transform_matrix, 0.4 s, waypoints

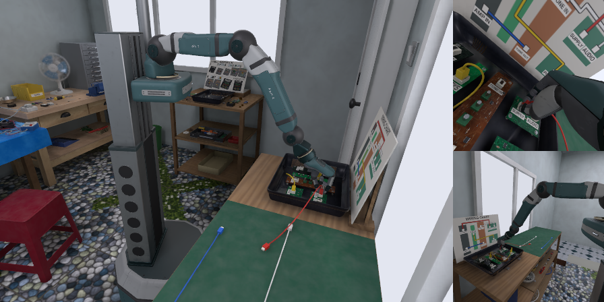R 692 -237 825, 7 0 -100, 91 -40 6, 0, tips 16 37 124, 16 58 125, 6 45 63. Base. Camera 375 -1080 1358, -4 91 -42, 100 6 2
matrix: 0.401 0.914 0.068 0.692 0.916 -0.401 -0.004 -0.237 0.024 0.064 -0.998 0.825; gripper: 0.000; thumb: 0.016 0.037 0.124; index: 0.016 0.058 0.125; middle: 0.006 0.045 0.063
base: 0.000 0.000 0.000

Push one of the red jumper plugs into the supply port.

matrix: 0.400 0.914 0.062 0.691 0.916 -0.401 0.001 -0.238 0.026 0.057 -0.998 0.821; thumb: 0.019 0.062 0.113; index: 0.021 0.033 0.113; middle: 0.006 0.045 0.064
